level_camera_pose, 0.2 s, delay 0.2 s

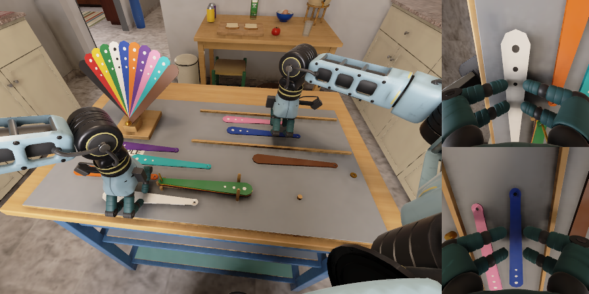R 179 433 459, 0 100 0, -13 0 -99, 21, tips 19 -19 109, 19 18 109, -19 19 109, -19 -19 109. L -203 446 235, 0 100 0, 10 0 100, 18, tips 19 17 109, 19 -17 109, -19 -16 109, -19 16 109. Head -24 48. Camera 458, 0 74 67, 100 0 0
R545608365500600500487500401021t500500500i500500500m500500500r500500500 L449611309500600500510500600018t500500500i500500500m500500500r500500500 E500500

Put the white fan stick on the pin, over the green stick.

Rt500501500 L457596310500600500556500583003t500496497i500507496m500506496r500494496
